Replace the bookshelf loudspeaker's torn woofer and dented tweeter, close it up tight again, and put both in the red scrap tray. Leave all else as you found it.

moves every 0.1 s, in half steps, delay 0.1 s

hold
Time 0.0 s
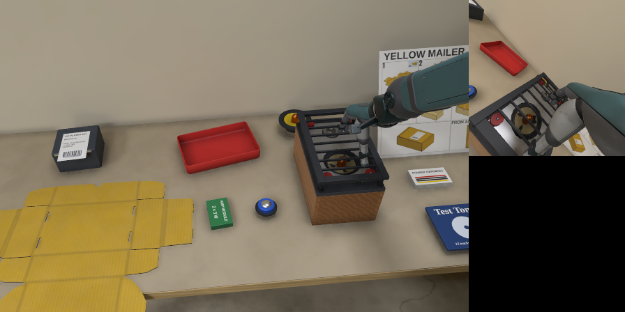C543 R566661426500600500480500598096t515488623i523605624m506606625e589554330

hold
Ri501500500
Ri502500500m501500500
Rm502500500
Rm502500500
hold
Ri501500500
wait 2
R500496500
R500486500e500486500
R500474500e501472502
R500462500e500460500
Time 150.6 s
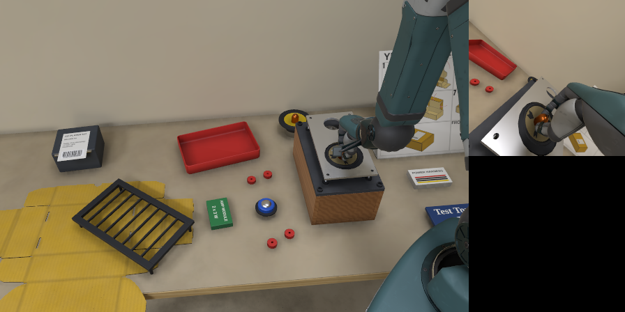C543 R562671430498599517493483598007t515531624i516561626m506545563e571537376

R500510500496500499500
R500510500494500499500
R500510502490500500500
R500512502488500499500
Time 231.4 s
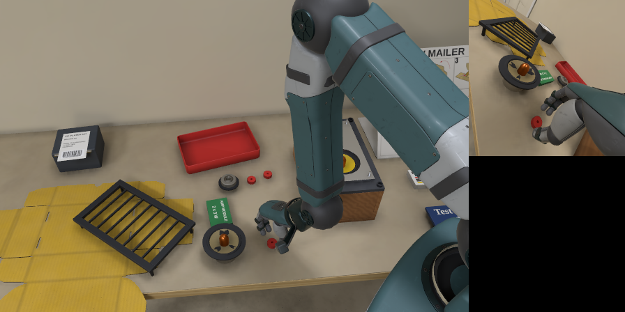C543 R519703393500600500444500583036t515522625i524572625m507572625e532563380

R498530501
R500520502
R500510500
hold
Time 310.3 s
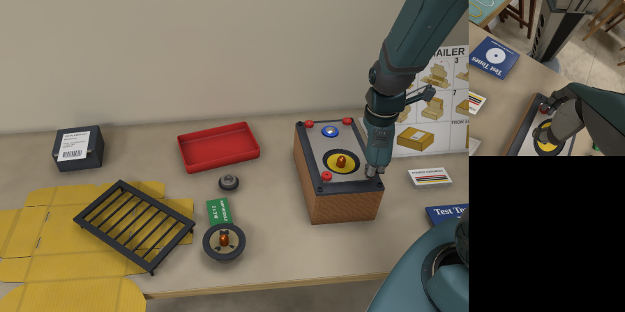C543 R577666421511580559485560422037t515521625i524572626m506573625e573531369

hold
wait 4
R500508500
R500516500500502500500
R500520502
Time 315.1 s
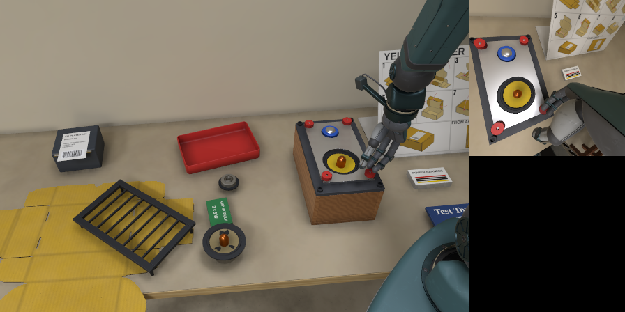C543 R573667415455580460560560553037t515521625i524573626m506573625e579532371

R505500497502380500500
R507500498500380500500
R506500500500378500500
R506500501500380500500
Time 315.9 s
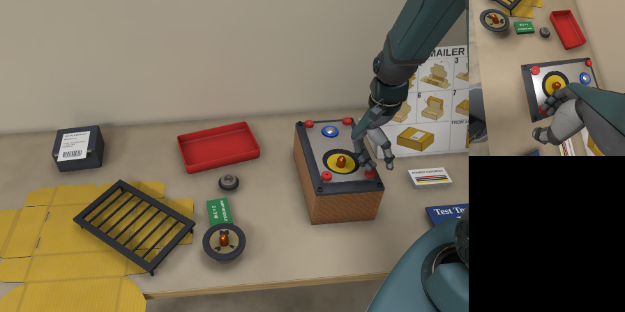C543 R579667415539580454449560561037t515521625i523573625m506573625e576535374

R500500500500500500500
hold
R500500500500492500500
R502500500500452500500
R503500503500406500500
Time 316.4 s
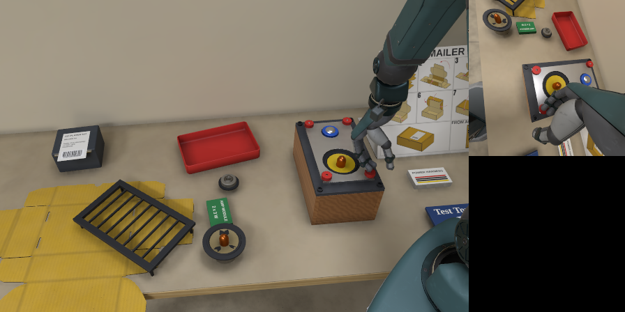C543 R579667415540580455447560560037t515521625i523573625m506573625e576535374

R501500504500384500500
R500500506500380500500
R500500506500380500500
R499500506498380500500
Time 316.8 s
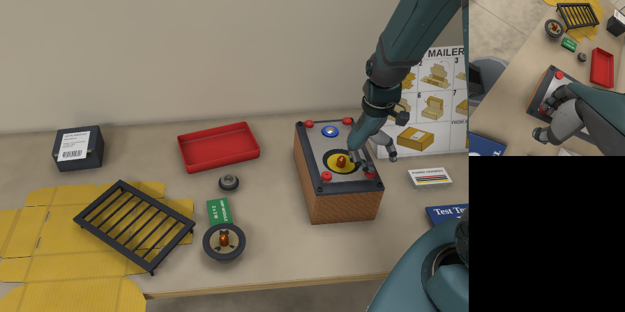C543 R580667417559580489421560515037t515521625i523573625m506573625e574534373

R497500505498378500500
R497502503500378500500
R497504503500378500500
R495506503500388500500
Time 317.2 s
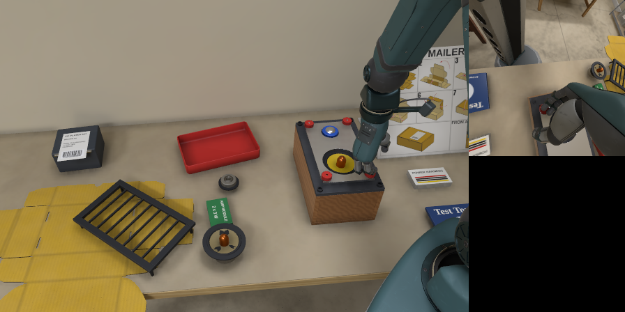C543 R579667420541580544446560441037t515521625i523573625m506573625e573532371

R497514505500430500500
R499520504500482500500
R504514501500546500500
R505510503500596500500
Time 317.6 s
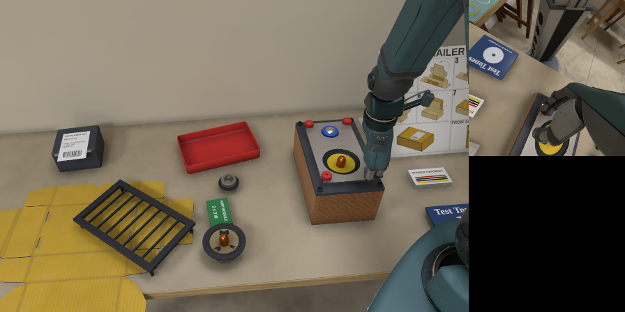C543 R577669421513580558482560422034t515521625i523570625m506570624e573533372

R508508502500618500500i501504501m501503502
R508508500502622500500i501505501m501504502
R507508498502624500500m501505502
R507508496500624500500i501506501
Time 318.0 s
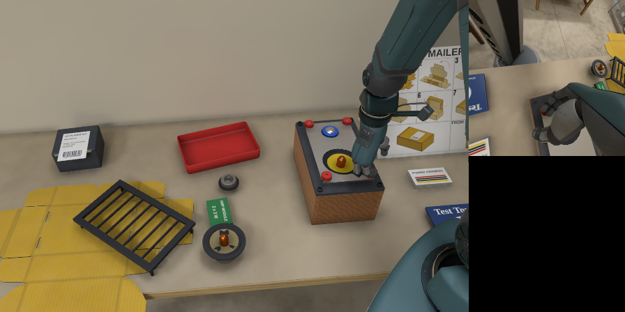C543 R579670419551580533433560456033t515521625i523569625m506569624e573534373

R505508495500624500500i501507501m500506502
R504508493500622500500m500507503
R502508492502622500500i501508502
R500510492500624500500m500508503
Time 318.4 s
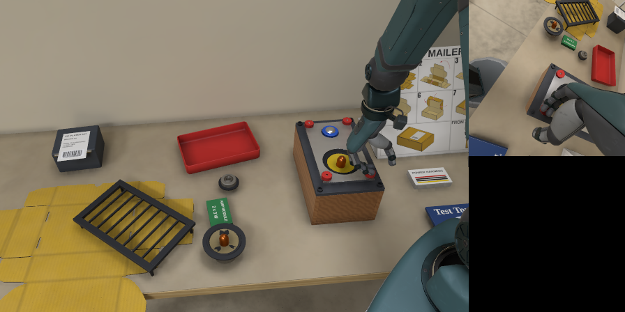C543 R580669416557580481424560525034t515521625i524570625m507570624e574536375

R498510493500624500500
R497510495500624500500i502509501
R495510495498624500500i502510501m500509503
R495510497498624501500
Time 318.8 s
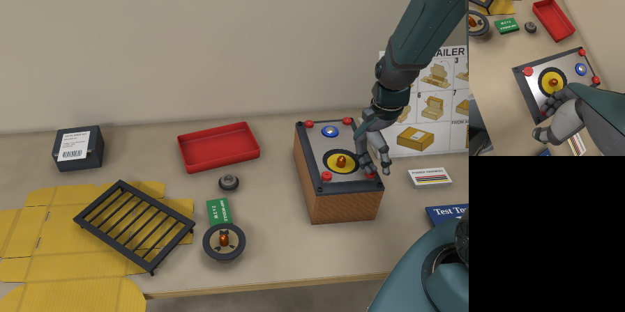C543 R577669414521580444472559575034t515521625i523569625m507570625e577536375

R494510499498624500500i502511501
R494510500498624500500m499510502
R493510502498624501500i502512501m499511502
R493510502498624500500
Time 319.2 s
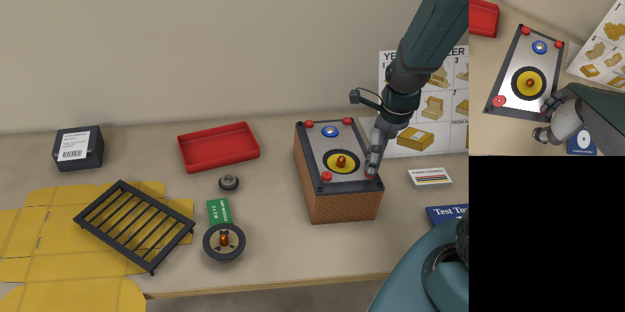C543 R574669414469580449541560569034t515521625i524570625m507570625e579535374

R495510505498624500500i502512501m499512503
R497510505498622501500i502513501
R498512508498624501500m500512503
R500512508498624501500
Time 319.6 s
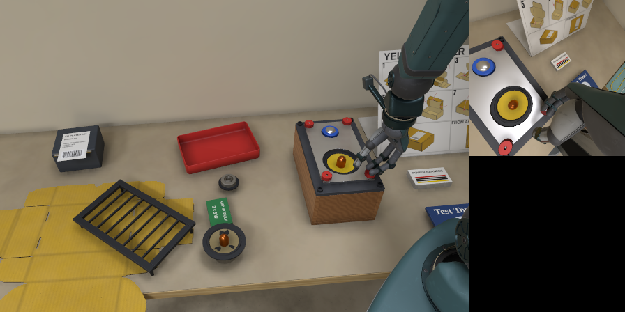C543 R572669417440580492579560512035t515521625i524571625m506571625e579533372

R500512506498624500500i502513501
R502512507498624500500m500513503
R505512505500622500500i502513501
R505510505500614500500
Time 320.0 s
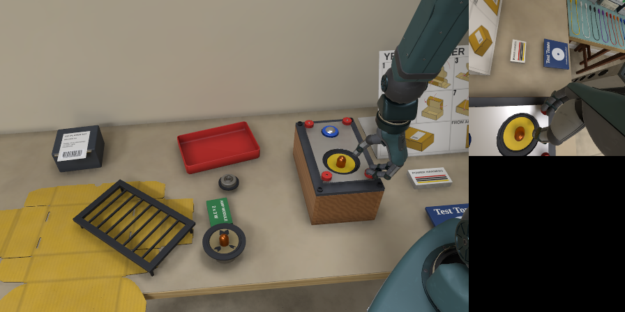C543 R573669420456580541558560445035t515521625i524571625m506571625e576532371

R504498501500574500500
R501488496498522500500m501513503
R500490494500458500500i502510501
R497496495500408500500i501505501m501505501
